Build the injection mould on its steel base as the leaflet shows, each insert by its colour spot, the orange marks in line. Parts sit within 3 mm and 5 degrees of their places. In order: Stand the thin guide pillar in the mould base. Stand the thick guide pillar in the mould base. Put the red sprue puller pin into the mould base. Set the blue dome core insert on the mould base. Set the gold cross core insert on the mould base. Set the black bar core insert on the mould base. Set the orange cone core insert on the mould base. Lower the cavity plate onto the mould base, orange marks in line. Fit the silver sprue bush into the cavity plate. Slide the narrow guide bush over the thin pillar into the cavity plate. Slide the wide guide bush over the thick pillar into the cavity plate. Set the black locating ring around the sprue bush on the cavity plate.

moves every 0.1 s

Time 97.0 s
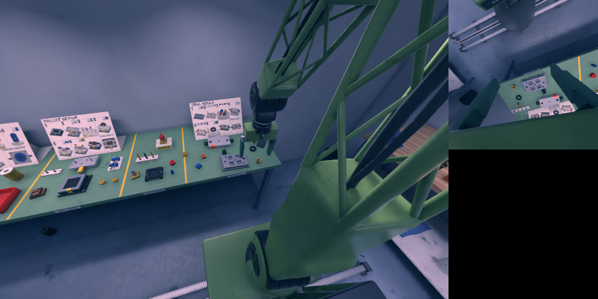C546 R533619356500600500401500489104e540466283

hold
B500498501
B500491505
B500482510
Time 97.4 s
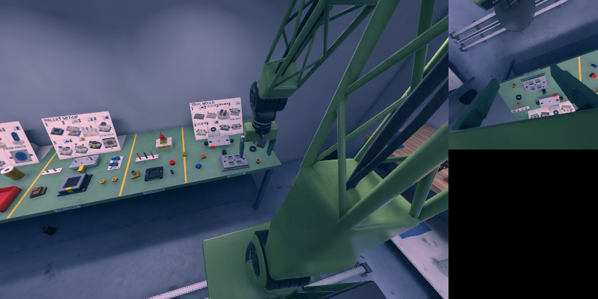C546 R533619356500600500401500489104e539466283

B500473515
B500464519
B499457524
B497451527
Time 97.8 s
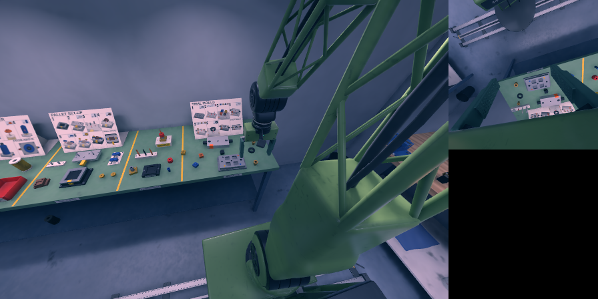C546 R533619356500600500401500489104e537466283

B497446530
B496442532
B493439534
B491438535
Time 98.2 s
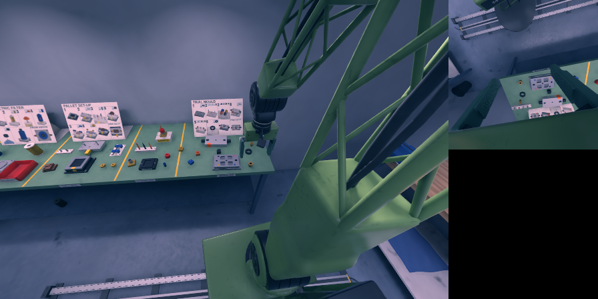C546 R533619356500600500401500489104e537466284

B490438536
B489439536
B488442534
B487446532
